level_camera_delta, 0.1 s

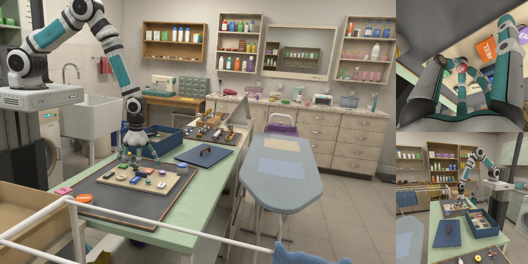R -239 464 1093, -1 100 0, -17 0 -99, 20, tips 0 -17 146, 94 -31 143, 11 14 146, -11 15 146, -90 -29 145. Base. Camera 519, 2 27 96, 100 -7 0

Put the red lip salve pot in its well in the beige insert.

R499500500500500500485t500513493i500500500m493489494r508491494l500500500 B500500500
